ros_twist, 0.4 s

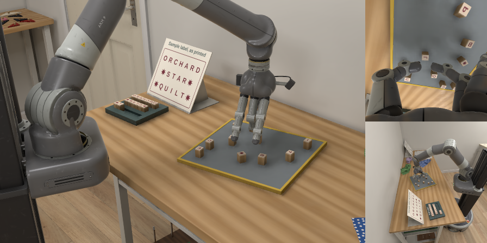R 622 37 69, -3 -3 -100, -64 -76 4, 20, tips 0 -23 158, 30 125 157, 0 21 160, -30 125 157. Base. Camera 45 -1201 748, 24 87 -44, 95 -30 -5

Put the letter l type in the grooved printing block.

twist: {linear: {x: 0.004, y: -0.002, z: -0.024}, angular: {x: -0.01, y: 0.00, z: 0.00}}
gripper: {position: 0.021}
thumb: {thumb_x: 0.000, thumb_y: 0.000, thumb_z: 0.000}
index: {index_x: 0.000, index_y: 0.000, index_z: 0.000}
middle: {middle_x: 0.000, middle_y: 0.000, middle_z: 0.000}
ring: {ring_x: 0.000, ring_y: 0.000, ring_z: 0.000}
cmd_vel: {linear: {x: 0.000, y: 0.000}, angular: {z: 0.000}}
